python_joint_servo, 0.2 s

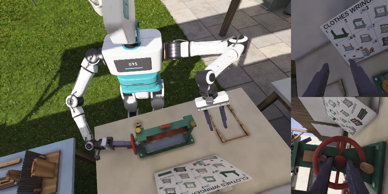R joints 47 36 -79 58 -9 68 -33, 490 -61 120, 2 100 0, 0 0 -100, 31. L joints 135 73 -120 125 -110 86 45, 481 401 347, 53 31 -79, 3 -94 -35, 50. Torso joints 391. Base. Camera 726 113 1017, -54 -7 -84, 1 100 -9
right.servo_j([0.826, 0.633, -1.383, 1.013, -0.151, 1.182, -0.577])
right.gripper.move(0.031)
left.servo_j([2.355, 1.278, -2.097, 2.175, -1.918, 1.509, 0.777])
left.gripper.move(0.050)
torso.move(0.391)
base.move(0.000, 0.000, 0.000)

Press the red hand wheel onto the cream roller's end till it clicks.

right.servo_j([0.830, 0.631, -1.395, 1.032, -0.139, 1.162, -0.583])
right.gripper.move(0.000)
left.servo_j([2.357, 1.279, -2.096, 2.174, -1.916, 1.511, 0.775])
torso.move(0.390)
